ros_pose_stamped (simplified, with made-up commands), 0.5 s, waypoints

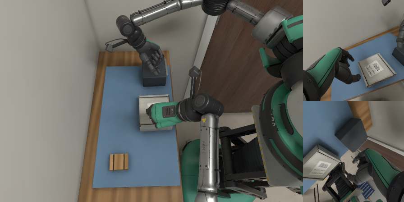R 437 -259 173, -56 60 -58, -19 -76 -62, 24, tips 15 20 124, 15 74 125, 6 44 75, -10 40 66, -21 39 59. L 417 -65 188, 4 -31 -95, -99 -12 -1, 32, tips 15 -15 124, 15 -79 125, 6 -44 74, -10 -40 66, -21 -39 59. Base. Camera 437 240 799, 2 -50 -87, -100 -6 1
right_pose: {position: {x: 0.4369, y: -0.2594, z: 0.1726}, orientation: {x: -0.887, y: -0.014, z: 0.308, w: 0.343}}
right_gripper: {position: 0.0244}
right_thumb: {thumb_x: 0.0149, thumb_y: 0.0197, thumb_z: 0.1240}
right_index: {index_x: 0.0151, index_y: 0.0744, index_z: 0.1249}
right_middle: {middle_x: 0.0064, middle_y: 0.0439, middle_z: 0.0747}
right_ring: {ring_x: -0.0096, ring_y: 0.0400, ring_z: 0.0658}
right_little: {little_x: -0.0213, little_y: 0.0393, little_z: 0.0595}
left_pose: {position: {x: 0.4174, y: -0.0649, z: 0.1878}, orientation: {x: 0.739, y: -0.655, z: 0.120, w: 0.101}}
left_gripper: {position: 0.0318}
left_thumb: {thumb_x: 0.0150, thumb_y: -0.0146, thumb_z: 0.1244}
left_index: {index_x: 0.0151, index_y: -0.0791, index_z: 0.1252}
left_middle: {middle_x: 0.0065, middle_y: -0.0436, middle_z: 0.0743}
left_ring: {ring_x: -0.0096, ring_y: -0.0398, ring_z: 0.0662}
left_little: {little_x: -0.0212, little_y: -0.0389, little_z: 0.0593}
base: {forward: 0.0000, left: 0.0000, turn_left: 0.000}

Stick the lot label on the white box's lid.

right_pose: {position: {x: 0.4368, y: -0.2592, z: 0.1726}, orientation: {x: -0.887, y: -0.014, z: 0.308, w: 0.343}}
right_gripper: {position: 0.0245}
right_thumb: {thumb_x: 0.0150, thumb_y: 0.0196, thumb_z: 0.1240}
right_index: {index_x: 0.0151, index_y: 0.0745, index_z: 0.1249}
right_middle: {middle_x: 0.0064, middle_y: 0.0435, middle_z: 0.0740}
right_ring: {ring_x: -0.0096, ring_y: 0.0405, ring_z: 0.0657}
right_little: {little_x: -0.0211, little_y: 0.0393, little_z: 0.0596}
left_pose: {position: {x: 0.4283, y: -0.0980, z: 0.1276}, orientation: {x: 0.739, y: -0.655, z: 0.119, w: 0.101}}
left_gripper: {position: 0.0120}
left_thumb: {thumb_x: 0.0150, thumb_y: -0.0275, thumb_z: 0.1244}
left_index: {index_x: 0.0152, index_y: -0.0664, index_z: 0.1247}
left_middle: {middle_x: 0.0064, middle_y: -0.0435, middle_z: 0.0746}
left_ring: {ring_x: -0.0096, ring_y: -0.0398, ring_z: 0.0657}
left_little: {little_x: -0.0212, little_y: -0.0389, little_z: 0.0597}
